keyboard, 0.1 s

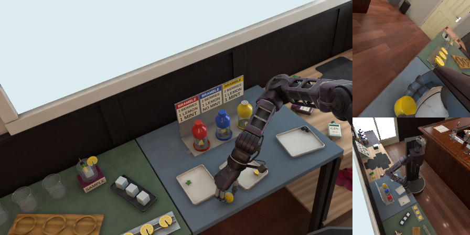R 37 943 681, 0 100 0, -84 0 -54, 25, tips 13 19 105, 20 57 105, 5 57 105, -8 33 50, -17 33 45. Base. Camera 966, -9 64 76, 99 14 0

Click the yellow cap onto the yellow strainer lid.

> d2 r18 w6 x14
